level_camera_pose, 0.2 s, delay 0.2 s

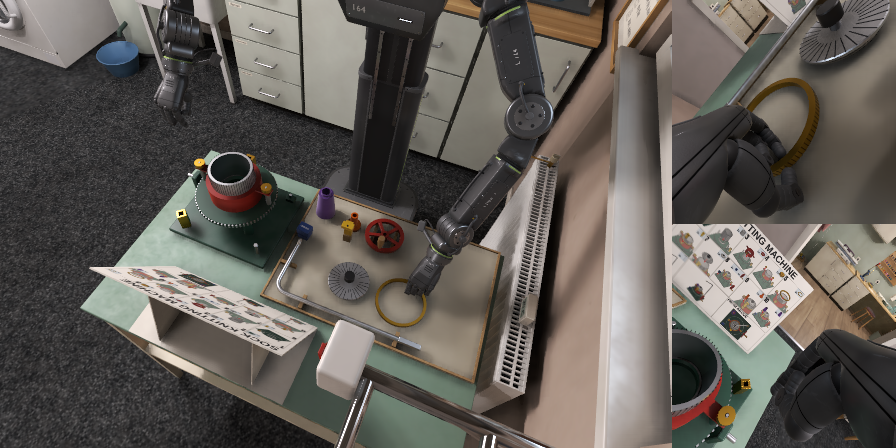R -332 674 721, 0 100 0, -32 0 -95, 0, tips 18 37 67, 15 41 104, 5 36 62, -8 34 56, -19 33 50. L 245 975 449, -1 100 0, 62 0 79, 5, tips 14 -27 91, 15 -52 91, 5 -37 62, -8 -34 55, -18 -33 50. Base. Camera 981, 3 83 55, 100 -4 0
R417668430500600500468500405000t500500500i500500500m500500500r500500500l500500500 L561744362499600500562500579005t500500500i500500500m500500500r500500500l500500500 B500500500

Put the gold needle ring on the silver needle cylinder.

Rl500500499 L561744362499600500562500578000t500497500i500507500r500500499
